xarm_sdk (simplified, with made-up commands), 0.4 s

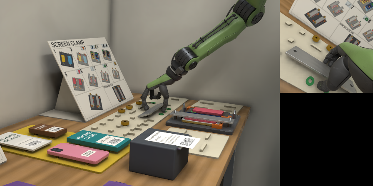R 284 -499 21, 2 1 -100, 70 -71 1, 51, tips 15 13 124, 24 79 126, 6 80 125, -10 41 66. Base. Camera 865 667 345, -40 -90 -20, -92 40 4
arm.set_servo_cartesian([284.1, -498.6, 21.1, 179.6, -1.5, 44.5])
arm.set_gripper_position(455)
arm.move_thumb(15.0, 13.2, 124.4)
arm.move_index(23.9, 79.5, 125.5)
arm.move_middle(5.6, 79.6, 125.2)
arm.move_ring(-9.9, 40.6, 65.7)
base.move(0.0, 0.0, 0.0)

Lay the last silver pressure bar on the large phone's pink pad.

arm.set_servo_cartesian([285.5, -499.8, 21.7, 179.6, -1.3, 44.3])
arm.set_gripper_position(463)
arm.move_thumb(15.0, 12.4, 124.4)
arm.move_index(23.9, 80.5, 125.5)
arm.move_middle(6.6, 79.6, 125.1)
arm.move_ring(-9.9, 40.6, 65.8)
